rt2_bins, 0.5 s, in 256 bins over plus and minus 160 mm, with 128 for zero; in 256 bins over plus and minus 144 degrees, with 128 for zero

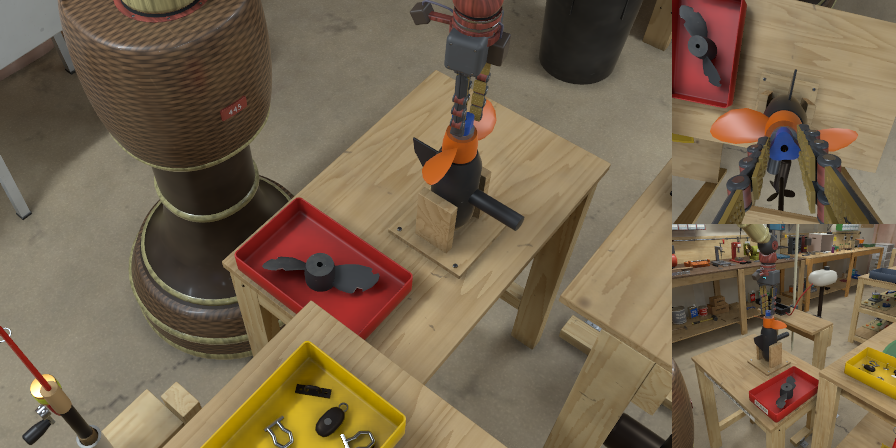R 635 147 293, 0 -1 -100, -36 93 -1, 30. Camera 1144 -529 1162, -46 37 -81, 67 74 -4

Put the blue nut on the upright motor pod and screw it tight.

0 128 128 128 128 128 75 255
